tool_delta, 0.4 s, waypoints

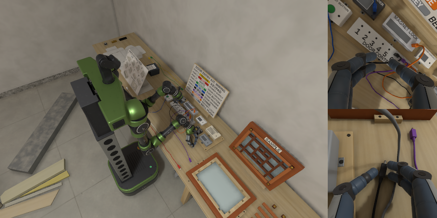R 242 1340 688, 18 70 -69, -88 -20 -44, 17, tips 0 -17 146, 12 17 147, -12 17 146. L 135 1179 1004, 21 95 23, 92 -11 -38, 22, tips 0 20 146, 12 -19 147, -12 -19 147. Base. Camera 1360, 0 79 62, 100 0 0

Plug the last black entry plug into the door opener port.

R499501503499500500485t500509500i500491500m500494500 L500500500500500500501i500500500m500500500 B500500500
